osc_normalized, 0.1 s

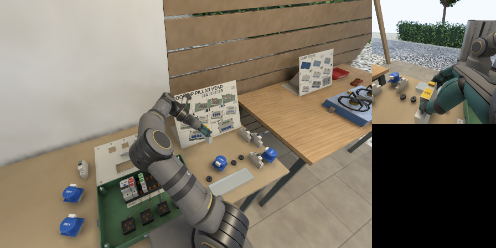R 414 -166 219, -10 -67 -73, -99 0 13, 40, tips 13 11 105, 18 64 105, 3 63 105. Base. Camera 14 124 732, 64 -30 -70, -43 -90 0

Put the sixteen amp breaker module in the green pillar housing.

[0.002, 0.002, -0.091, 0.000, 0.000, 0.006, 0.38, 0.000, 0.000, 0.000, 0.000, 0.000, 0.000, 0.000, 0.000, 0.000, 0.000, 0.000, 0.000]
